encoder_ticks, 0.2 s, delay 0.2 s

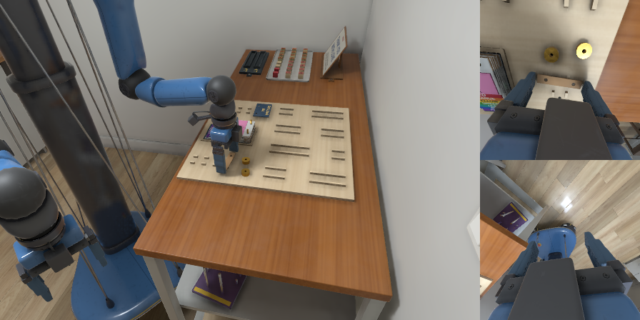R joints -7 9 105 0 -114 7, 474 -166 90, 0 0 -100, 0 -100 0, 94. L joints 19 -10 115 0 -105 11, 352 308 33, 0 0 -100, 49 -87 0, 94. Torso joints 730. Base. Camera 940 -117 626, -60 48 -64, 66 75 -5
1966,2147,3240,2048,757,2130,94,2260,1931,3360,2046,852,2170,94,730,0,0,2048

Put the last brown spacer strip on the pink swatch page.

1966,2147,3240,2048,757,2130,94,2260,1931,3348,2046,863,2170,91,730,0,0,2048
